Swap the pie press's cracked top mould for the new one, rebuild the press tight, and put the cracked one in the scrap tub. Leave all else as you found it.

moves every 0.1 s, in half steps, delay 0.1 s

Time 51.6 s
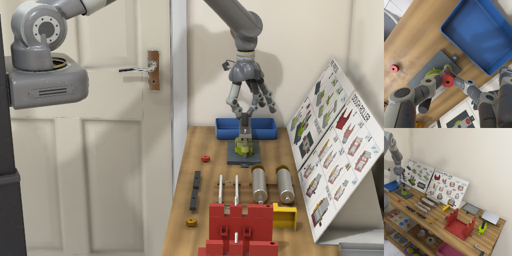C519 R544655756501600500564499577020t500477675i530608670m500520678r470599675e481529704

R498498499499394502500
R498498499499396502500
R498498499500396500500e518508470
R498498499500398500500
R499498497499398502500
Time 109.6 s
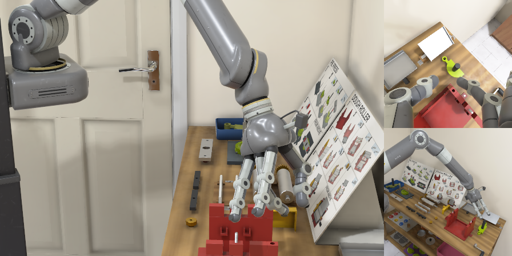C519 R549633530533584457423497436035t500469675i530622660m500528678r470624657e476517622

R499562441497514491500
R501568471496508492500
R502556494497502497500
R499530504
R499510504
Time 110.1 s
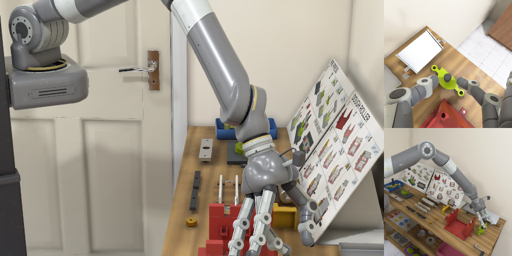C519 R549647521534582454419500441035t500469675i530622660m500528678r470624657e479528615

hold
hold
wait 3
R501500503
hold
hold
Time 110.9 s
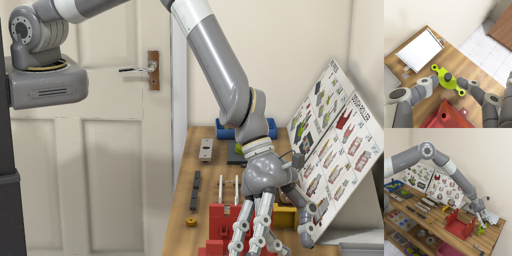C519 R549647522534582454419500441035t500469675i530622660m500528678r470624657e479528615

hold
R502522494
R505544491
R506554487
R508550488
R507540492
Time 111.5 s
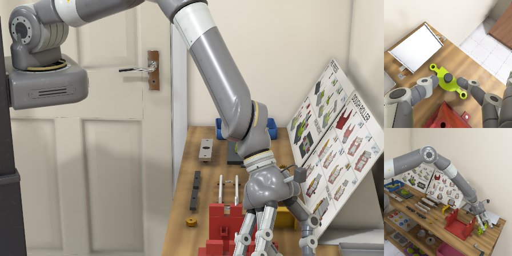C519 R551656520534582454419500441035t500469675i530622660m500528678r470624657e481537611

R504528493
R501516496
hold
R500498500
hold
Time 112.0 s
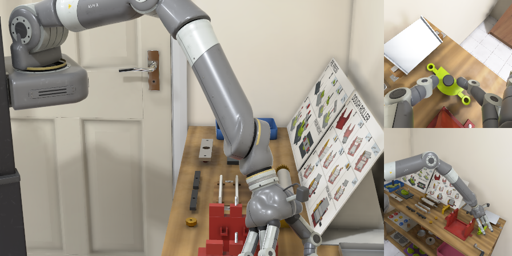C519 R552662519534582454419500441035t500469675i530622660m500528678r470624657e482541610

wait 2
Rt500507500i500503497m500493500
Rt500511500m500489500
Rt500511500
Rt500504499i500502498m500494498r500499501
Rt500509497i500499500m500486494r500494505
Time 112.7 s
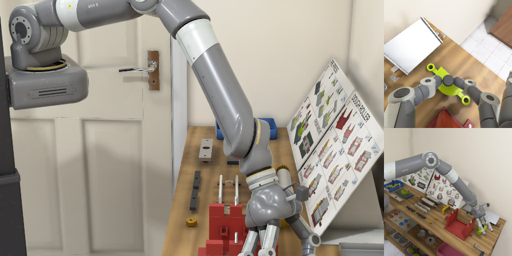C519 R552662518534582454419500441019t500478676i530621660m500520678r470624657e482541610

Rt500515494i500496503m500476489r500493506
R500488500t500517493i500494505m500474489r500492506
R500468500t500518493i500495504m500474489r500492506
R500442500i500496503r500492506
R500422500r500492505
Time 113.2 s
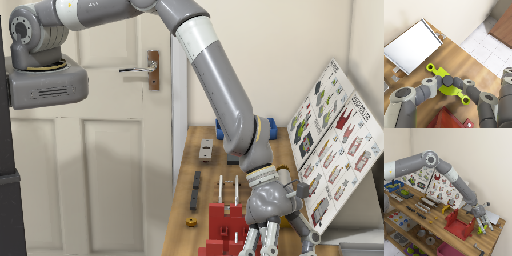C519 R552657518534582454419500441015t500479675i530612667m500518677r470614665e481537612

R500404500t500517493i500497502m500474488r500492505
R499394502r500492505
R499390504i500498501r500492505e480436523
R500390506r500492504e479440525
R497406527501494503500i500498501r500493503
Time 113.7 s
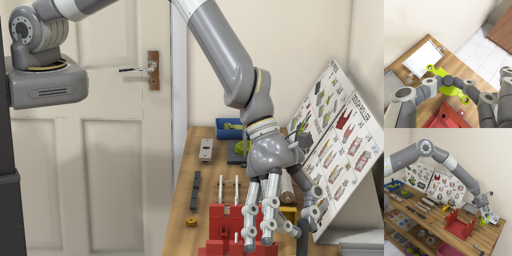C519 R552630519534582454419500441015t500479675i530608670m500518677r470602673e476519618

R497436565504486506500i500496502r500495502
R497466592504482508500i500496502r500496502
R497490604503480509500i500496502
R495504608506480508500i500495502
R497506609506478508500
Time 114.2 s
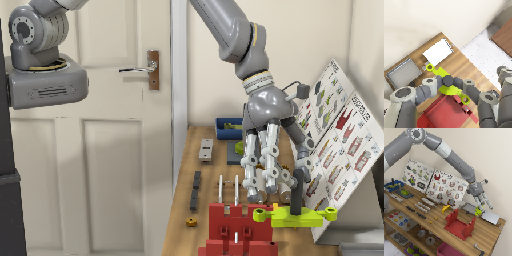C519 R551618540536585461429498430015t500479675i530603673m500518677r470595676e469504630

R495506608504478508500i500495502
R495506610504478508500i500495502
R497506611506476506500
R495504608506476506500
R495504608504478506500
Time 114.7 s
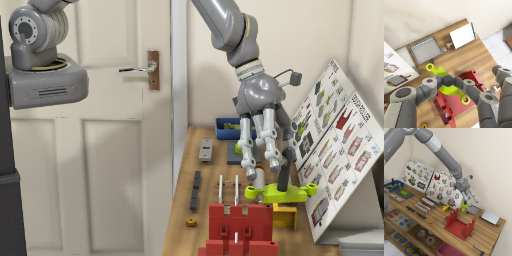C519 R549620570538588472446497416015t500479675i530595676m500518677r470594676e463495639

R497504609505478504500
R497504611505476504500
R494504606503476503500
R495504608503478503500
R497506611503478503500
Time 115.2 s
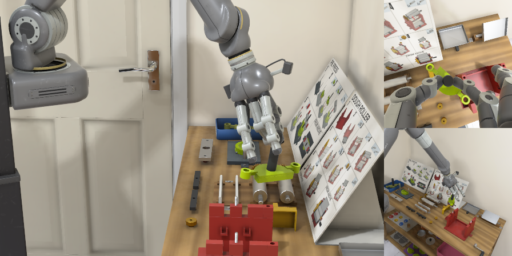C519 R548621601540590483466498406015t500479675i530595676m500518677r470594677e458489647

R495506608504476501500
R496504606504476499500
R494502606504478501500
R495504610504476501500
R495506610504476499500
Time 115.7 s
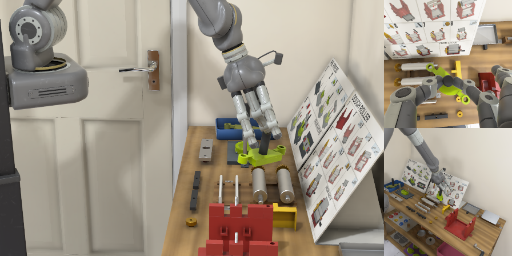C519 R547622631542591494487500401015t500479675i530595676m500518677r470594677e454485653

R496504606504478499500
R496504606503478499500
R497504609503476497500
R495504608503476497500
R494504606503478497500
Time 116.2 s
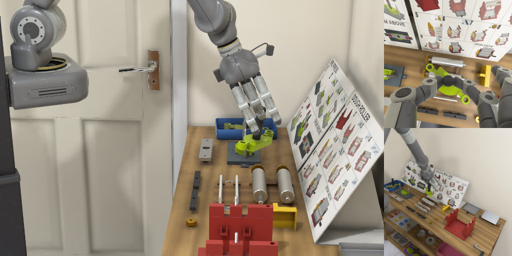C519 R545624662543590506509502400015t500479675i530595676m500518677r470594677e453485658

R495504608504478495500
R495504610504476495500
R494504606502476494500
R495504608502478494500
R495506608504478495500
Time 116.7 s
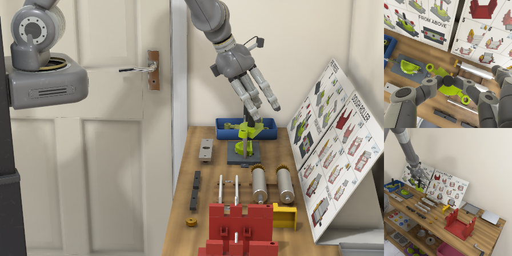C519 R544625692545588517531503405015t500479675i530595676m500518677r470594677e455486665

R495504608504478493500
R496504606503478492500
R495504608503478492500
R495504608503478491500
R495506602501480490500
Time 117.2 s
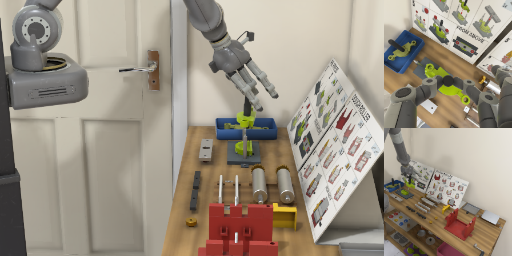C519 R543627723545584529551502414015t500479675i530595676m500518677r470594677e460490672

R496512581501484492500
R497526547501490496500
R499528516e521518505
R502514501503500499500
hold
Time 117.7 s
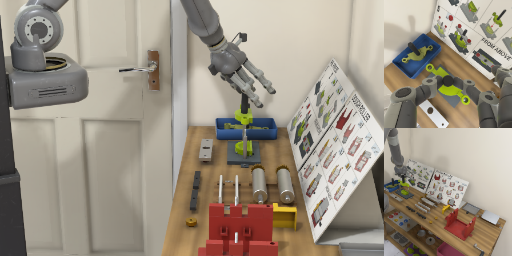C519 R542632738546582534559500419015t500479675i530595676m500518677r470594677e465495678

hold
hold
hold
hold
R499498497
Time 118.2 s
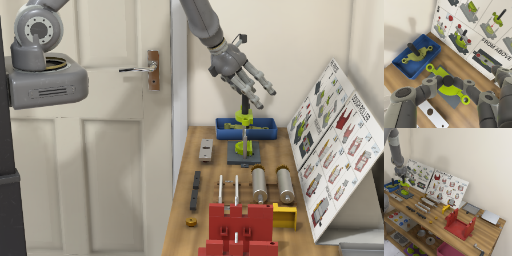C519 R542632738546582534559500419015t500479675i530595676m500518677r470594677e465495678

R499498496
hold
hold
hold
R500512500498502499500
R502526501496504499500
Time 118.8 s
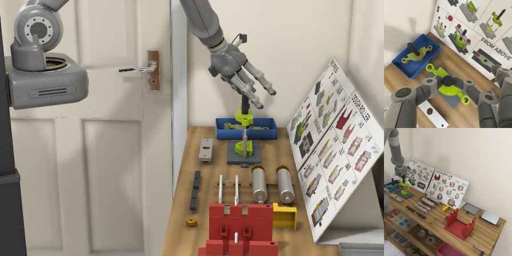C519 R542632737547582534559500419015t500479675i530595676m500518677r470594677e465495678

R501532503
R499530502
R498526499
R500522500
R500520500
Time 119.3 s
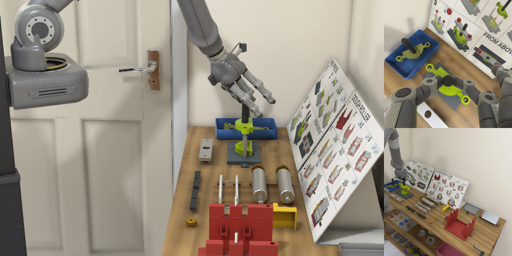C519 R542640737547582532558499418015t500479675i530595676m500518677r470594677e470500681

R500514500
R499508497
hold
hold
hold
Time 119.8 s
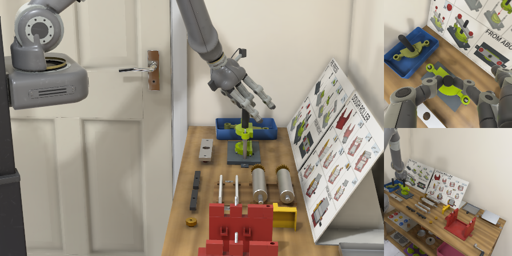C519 R542643737547582532558498418015t500479675i530595676m500518677r470594677e471502681

R500516500
R500534500
R500540500
R500538500
R500530500
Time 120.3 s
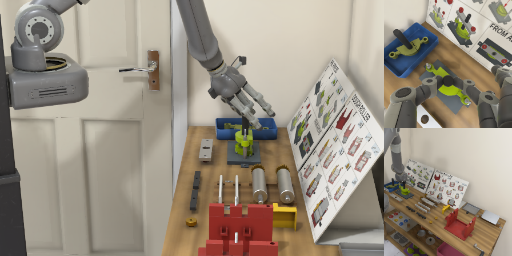C519 R542651737547582532558498418015t500479675i530595676m500518677r470594677e476507682

R500520500
R500510500
hold
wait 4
R497500501
hold
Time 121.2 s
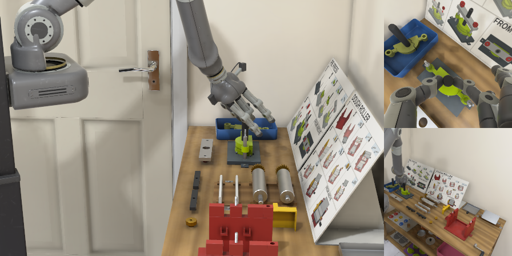C519 R542654737548582532558498418015t500479675i530595676m500518677r470594677e478510682

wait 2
R500502500t500509497m500486495
Rt500500501m500499500
Rt500498500m500501500
Rt500497500m500502500
Rt500496499m500503499
Rt500492500i500508496m500509500r500509496
Rt500492500i500516491m500510500r500519490
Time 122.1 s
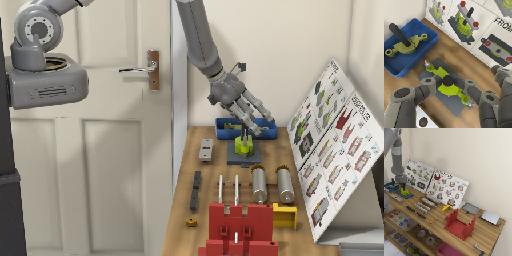C519 R542654737547582532558498418023t500475675i530595676m500522677r470594676e478510682

Ri500517491m500507501r500519489
Ri500516490r500515490
Rt500498501i500513491r500511491
Ri500511491m500501500r500510492
Rr500508494
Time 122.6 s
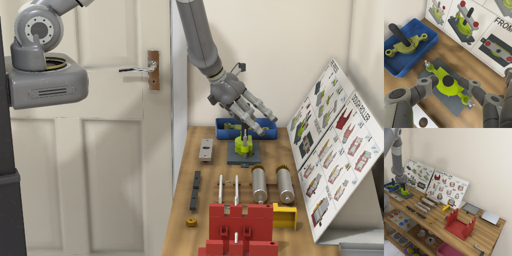C519 R542654737547582532558498418039t500468676i530618662m500530678r470618662e478510682

Ri500505496
hold
R497486497r500501499
R490464492
R480438489494494500500
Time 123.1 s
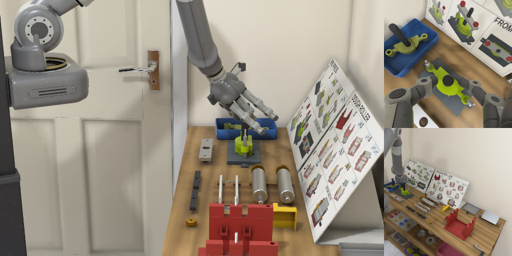C519 R541652737547582532558499418040t500467676i530625657m500531678r470623659e476507681

R473420487485482499500
R472430490471460499500
R477464494456436500500
R481490500449420502500
R484498503448412504500
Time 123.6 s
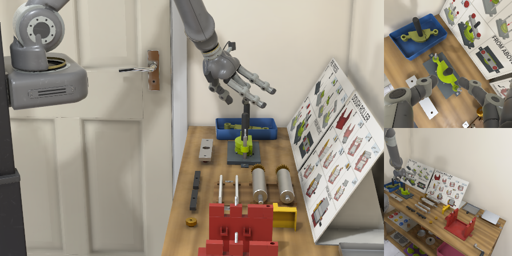C519 R534637734538589526583480448040t500467676i530625657m500531678r470623659e461494687

R483500501452410505500
R481500500458410505500e518512491
R483502501464408507500e525514481
R483502501468406506500e527516482
R480504504475404506500e527516482
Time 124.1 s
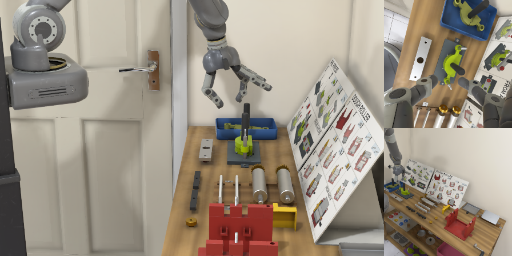C519 R529638734517598512589479540040t500467676i530625657m500531678r470623659e465497685

R480506504479404506500e526516479
R480508502482404502500
R479510499487402502500
R477510501489402503500
R479510499489402501500
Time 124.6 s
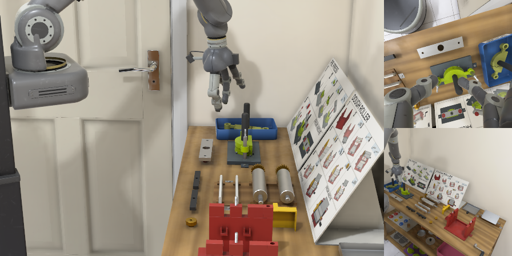C519 R523640735507600505518494598040t500467676i530625657m500531678r470623659e471501680

R478510501491400501500
R478510501493402502500
R479512499493402502500
R479510499495402503500
R478516501495402503500
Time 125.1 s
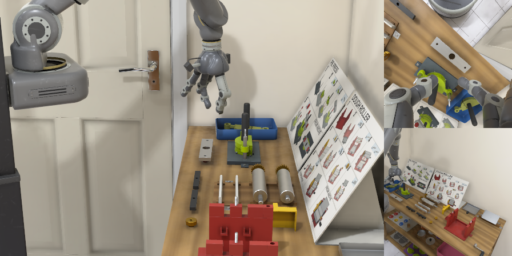C519 R517643735503600502430501571040t500467676i530625657m500531678r470623659e476505674

R478530501495402503500
R483554501497420503500
R489582501499450502500
R494588500499476502500
R497572501500492500500
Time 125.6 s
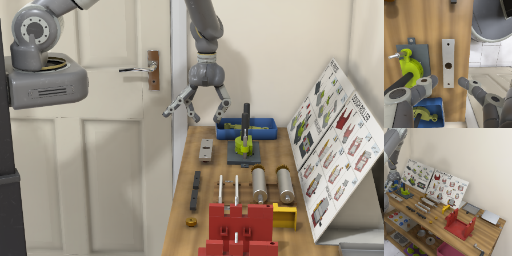C519 R512658735500600500400500508040t500467676i530625657m500531678r470623659e485517675

R500544500
R498518499
hold
R500498500
hold
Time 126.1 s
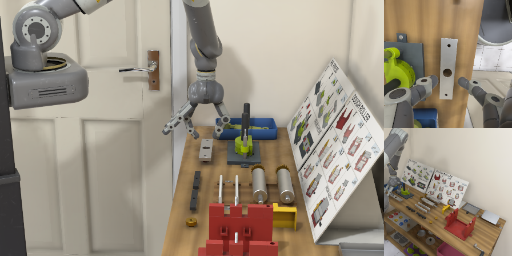C519 R512666735500600500400500506040t500467676i530625657m500531678r470623659e486520677

hold
R500518500t500496500m500504500
R502536501e515528505
R502542501
R502538501
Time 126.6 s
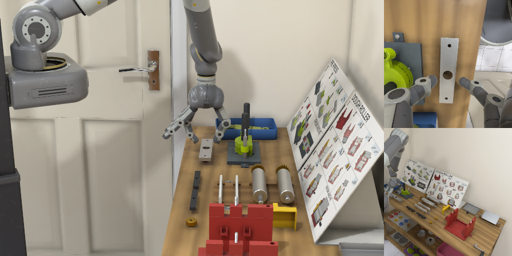C519 R512672735500600500400500507047t500464676i530625657m500534678r470623659e489525678

R500534500
R498528499
R498516499
R500504500
hold
